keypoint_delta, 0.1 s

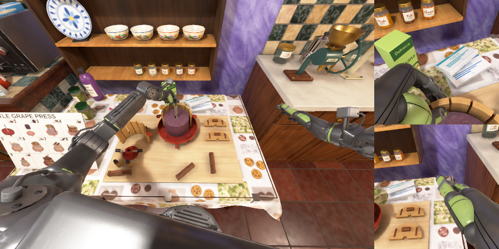R 330 389 298, -64 74 22, 32 -1 95, 28, tips 55 104 74, 26 141 100, 5 154 102, -18 145 97, -40 123 85. L -60 513 554, 51 86 -7, 0 -8 -100, 6, tips 16 -36 124, 24 -56 125, 7 -58 124, -10 -43 56, -22 -42 51. Base. Camera 674, 0 78 62, 100 0 0

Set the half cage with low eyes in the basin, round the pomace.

R500500500500500500500500500i500503496m500500500r500499501l500500500 L500500500500500506500499494t499500500i500501500m500501500r500500500l501501501 B500500500
